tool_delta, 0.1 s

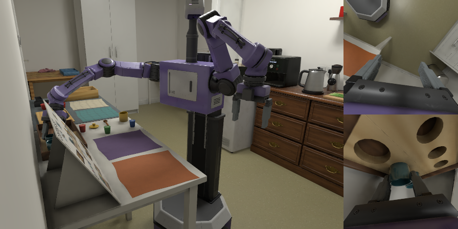R -548 442 1017, 1 80 -60, 100 0 2, 51. L 268 269 775, 0 100 0, 75 0 -66, 94. Base. Camera 503, 0 31 95, 100 -1 0

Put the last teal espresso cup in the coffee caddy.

R502500502500500500515 L500500500 B500500500
